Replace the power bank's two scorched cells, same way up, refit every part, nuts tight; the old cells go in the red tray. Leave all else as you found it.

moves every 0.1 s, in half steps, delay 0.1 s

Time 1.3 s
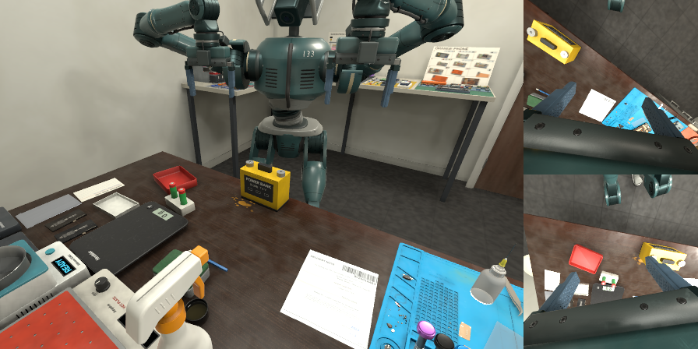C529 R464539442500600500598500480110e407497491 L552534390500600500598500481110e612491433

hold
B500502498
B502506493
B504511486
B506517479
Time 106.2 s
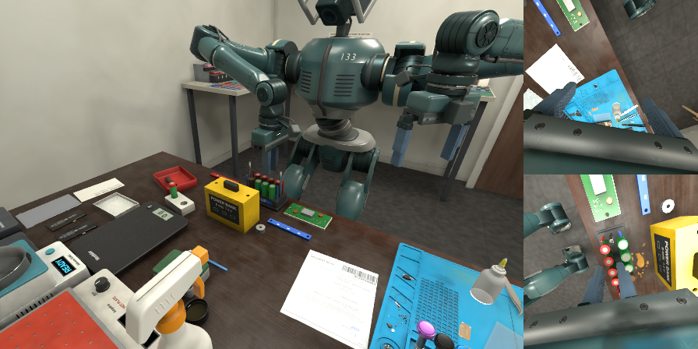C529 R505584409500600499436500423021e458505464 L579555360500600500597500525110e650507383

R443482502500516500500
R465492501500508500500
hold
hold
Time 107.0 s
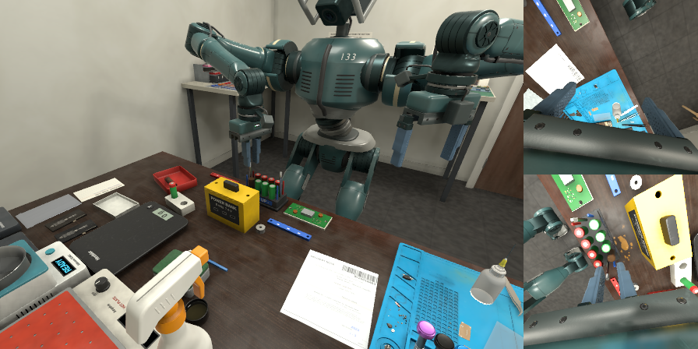C529 R493582410500600499426500433021e453506470 L579555360500600500597500525110e650507383

R501552499
R500550500
R499544501
R500530500
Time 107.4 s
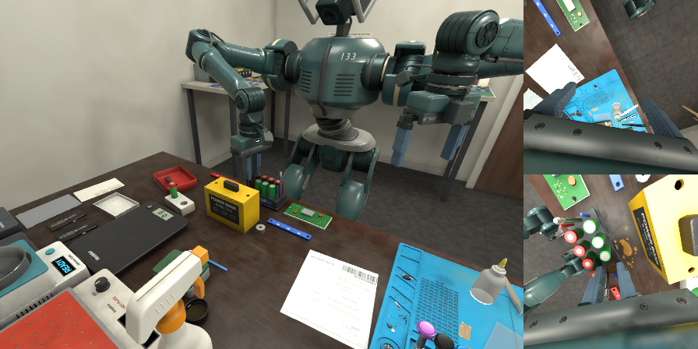C529 R493593410500600499426500433021e454510468 L579555360500600500597500525110e650507383

R500520500
R500510500
R500504500
hold
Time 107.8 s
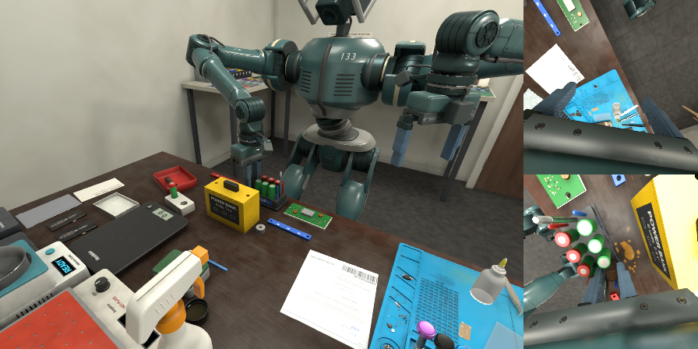C529 R493596410500600499426500433021e454512467 L579555360500600500597500525110e650507383

hold
R500500500500500500488
hold
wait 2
R500490500
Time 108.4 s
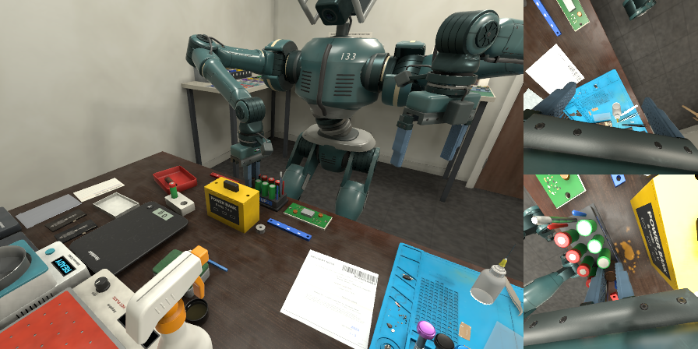C529 R493597410500600499426500433017e454512467 L579555360500600500597500525110e650507383

R500472500500500500493
R500456500
R500446500
R501430499497500497500
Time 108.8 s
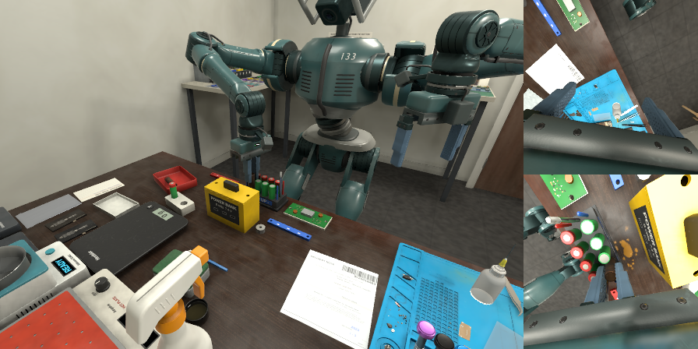C529 R493591410500600499426500433016e453509468 L579555360500600500597500525110e650507383

R503408497494500494500
R497400500488500487500e483462549
R486406503478502480500e467476576
R464432512470502471500e451508605
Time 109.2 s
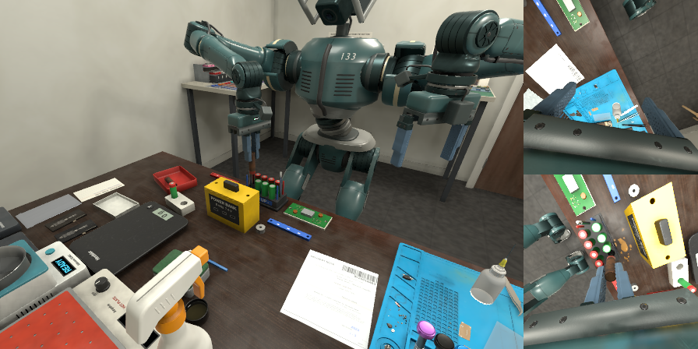C529 R493573409505600494426500433016e451502475 L579555360500600500597500525110e650507383

R440464524463502464500e442544633
R421496534460502464500e449566649
R410522539463502467500
R409538540467502471500
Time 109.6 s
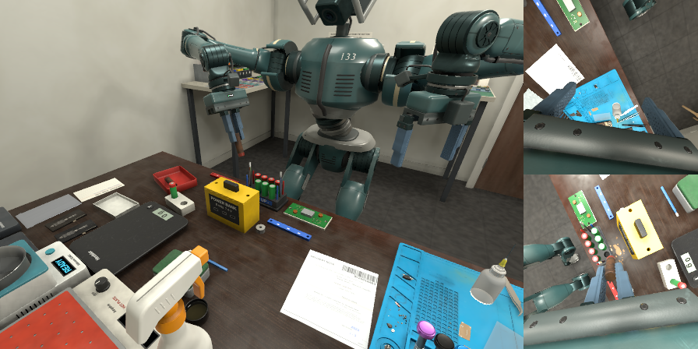C529 R481564414528590468425500434016e440509502 L579555360500600500597500525110e650507383

R407546539469502474500
R409550540471502475500
R409552540471502475500
R410552539472500477500
